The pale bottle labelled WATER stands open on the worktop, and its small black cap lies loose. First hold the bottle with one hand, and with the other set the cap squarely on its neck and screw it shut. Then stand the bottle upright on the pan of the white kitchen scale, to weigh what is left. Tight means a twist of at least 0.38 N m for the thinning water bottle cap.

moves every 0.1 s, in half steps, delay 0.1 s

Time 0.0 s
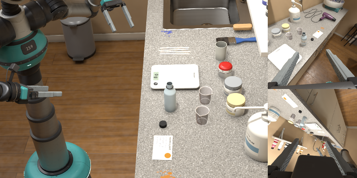C540 R417756552569550552430525567080e331771543 L476754645537560429421481442080e431772721

hold
R504500502500502504500 L504506492500502500500
R508500506500504508494 L510516480500504498491
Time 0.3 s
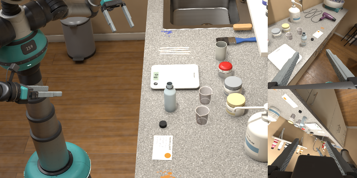C540 R417756552569551552431525567080e331771543 L477754645537560429421481442080e431772721

R518502512498508516500 L523530462500508496500
R526502520498512526496 L535544442500514494493
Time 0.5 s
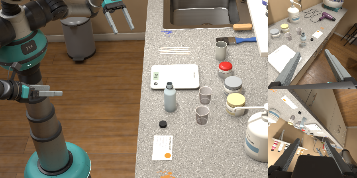C540 R418756553568553551431523569074e332770542 L478756642536560428419482444071e431772721

R532500524498516532500 L541552431500516494500
R534500524498516534496 L543556429500516494493
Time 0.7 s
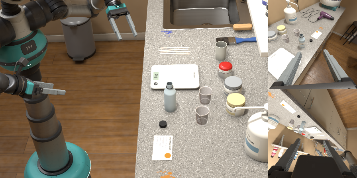C540 R421756556564561547432516572070e335767540 L482761635533559426416483449064e433772720

R532500524498516534500 L541556427500516492500
R530502524498518534496 L541558427500516492493
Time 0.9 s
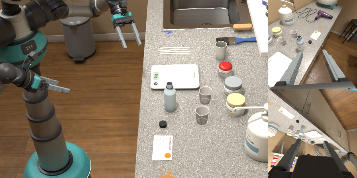C540 R425756558558569543435508576066e341763538 L486767627530559425413485454057e436771719

R530502524498518534500 L537560429500518492500e542476485
R530502522498516532496e554446495 L533562428498518492500e544474481
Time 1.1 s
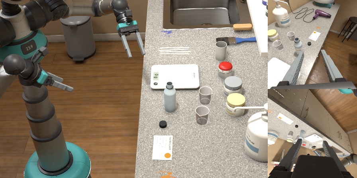C540 R428756561552576538440501580062e347758537 L491774619527558423410487459050e441769717

R528502520498516532500e546438495 L531566430498510492500
R526504518498518532495e550438501 L531570432500494490500
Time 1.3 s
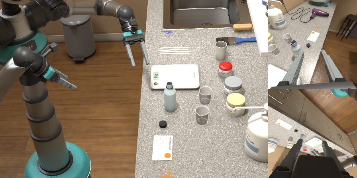C540 R431757563544583535445494583058e353753537 L494781612523557421407489465050e445766715

R526508516498518532500e548442507 L527572438500484490500e523526458
R524510516498516534500e550442511 L521576440498482490500e505562444
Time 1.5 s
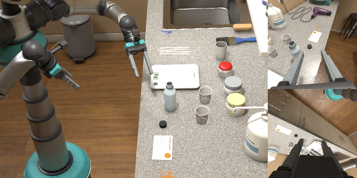C540 R434757565536588532452488587053e358746537 L497788605528557423408493462050e450765712

R528514512496518530500e548446515 L515578440498480490500
R534518508492522526500e548450519 L509574442500482492500
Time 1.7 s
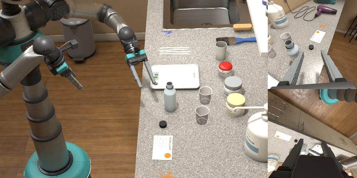C540 R437758567526592529459483590053e364740538 L499797599535555424410496456050e451771707

R538526505488524522500e546460523 L505560452500484494500
R542536501486526520500e546466527 L504542468500488494500
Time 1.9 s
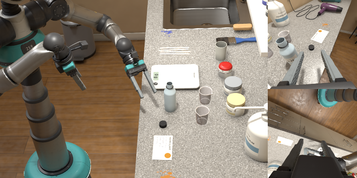C540 R440761568519595524468483593053e369735540 L500805593541554427413498450050e448780699

R542542497484528518500e544474529 L502524484
R538548489482528518500e548486533 L500510494
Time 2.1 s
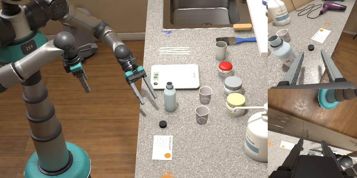C540 R445765568514598517479486597053e374731543 L500809590545553428415500447050e446786694

R538548487482528516500
R536550486484526516500
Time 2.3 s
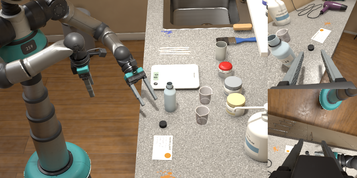C540 R449770566509599509490492599053e379729546 L500809590545553428415500447050e445786693

R528540488488522514500
R518526492490514510500
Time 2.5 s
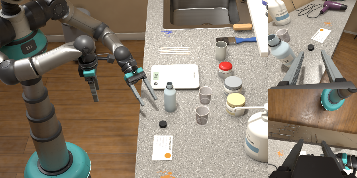C540 R453775565503600503499497600053e385729551 L500809590545553429415500447050e445786693

R510512496494508504500
R504504498
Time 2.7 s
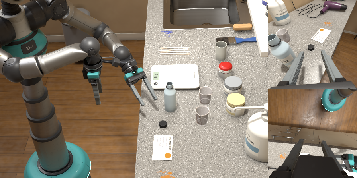C540 R454778564500600500504500600053e388729554 L500809590545553428415500447050e445786693

hold
hold
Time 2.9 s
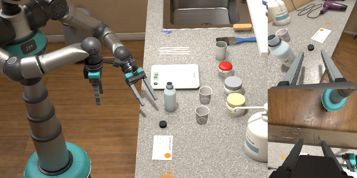C540 R455778564500600500505500600053e389729555 L500809590545553428415500447050e445786693

L502502498
L512514488
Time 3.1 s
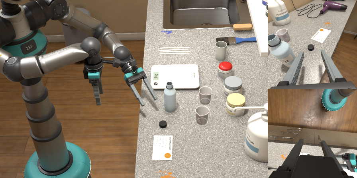C540 R454778564500600500505500600053e389729555 L500809590545553428415500447050e445786693

L522528474500502500497
L535544460500504500500
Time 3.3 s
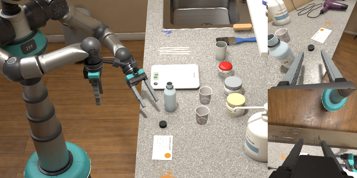C540 R454778564500600500505500600053e389729555 L502811588545553428415500447050e445787692

L543554453500504500500
L541554451
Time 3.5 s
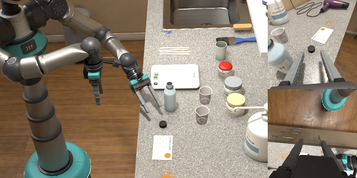C540 R454778564500600500505500600053e389729555 L506816583544553428414500448047e447788687

L533542456500502500500
L522532464
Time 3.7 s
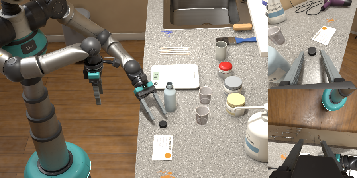C540 R454778564500600500505500600053e389729555 L510822578543553427414500449047e448788680

L516524472
L510516482
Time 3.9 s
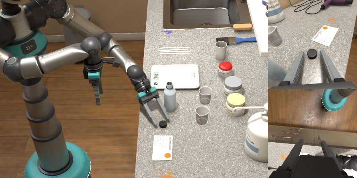C540 R454778564500600500505500600053e389729555 L513825575543553427414500449047e450788675

L506510490
L504504496
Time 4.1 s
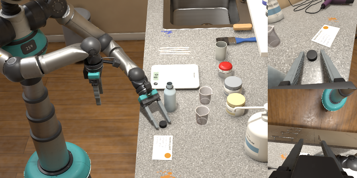C540 R454778564500600500505500600053e389729555 L514826573543553427414500449047e450789672

hold
hold
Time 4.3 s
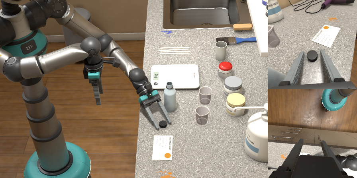C540 R454778564500600500505500600053e389729555 L514827573543553427414500449047e450789672

L498500500500500500460
L500500500500500500460
L500500500500500500460
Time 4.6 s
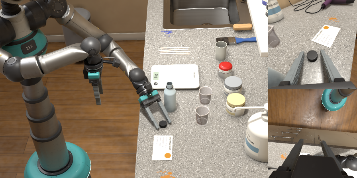C540 R454778564500600500505500600053e389729555 L514827573543553427414500449046e450789671

L500500498500500500463
hold
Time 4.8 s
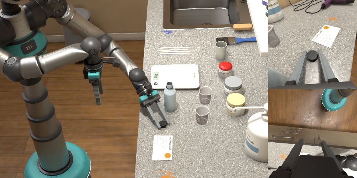C540 R454778564500600500505500600053e389729555 L514827573543553427414500449030e450789671

hold
hold
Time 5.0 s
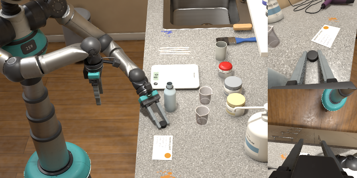C540 R454778564500600500505500600053e389729555 L514827573543553427414500449030e450789671

hold
L488482502500506500500
L472460504500512500500
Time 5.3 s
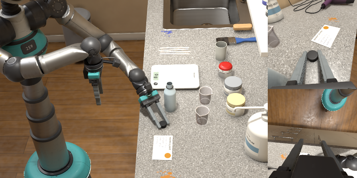C540 R454778564500600500505500600053e389729555 L514826572543553427414500449030e450789671

L448440501500518500500
L426432495500524500500
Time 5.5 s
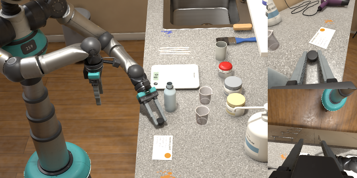C540 R454778564500600500505500600053e389729555 L510821573539553425411500454030e451787674

L412436487500528500500
L402446483500530500500
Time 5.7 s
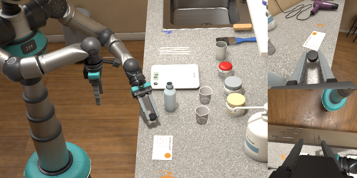C540 R454778564500600500505500600053e389729555 L501813572532553422407501462030e452786678

L398452479500528500500
L396456477500528502500
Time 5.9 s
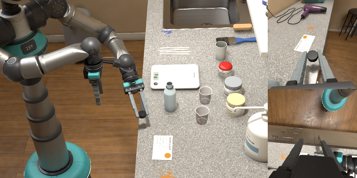C540 R454778564500600500505500600053e389729555 L490808570524553419404501473030e453784681

L396456475500528502500
L396456475498528500500
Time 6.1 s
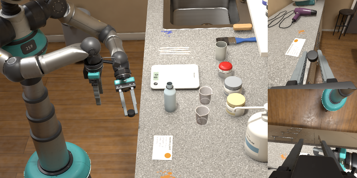C540 R454778564500600500505500600053e389729555 L479803568515553417402500482030e453784682

L400458477498526500500
L404460481500524500500
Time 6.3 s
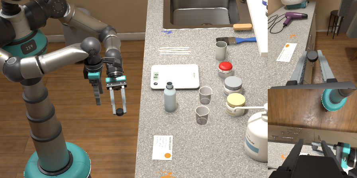C540 R454778564500600500505500600053e389729555 L468799565507553415400500492030e454783681

L430470485500518500500
L456482489500512500500
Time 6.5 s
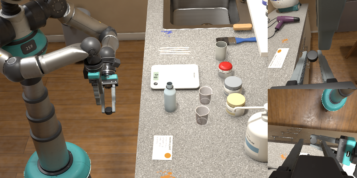C540 R454778564500600500505500600053e389729555 L458794563500553415400501500030e454783678

L480490496
hold
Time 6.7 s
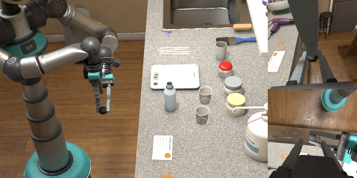C540 R454778564500600500505500600053e389729555 L455793562497553415400501504030e454784677

L500500500
hold
R500504500500500500497
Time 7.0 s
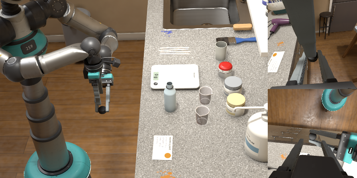C540 R454778564500600500505500600053e389729555 L455793562497553415400500504030e455784676

R502518500
R502536502
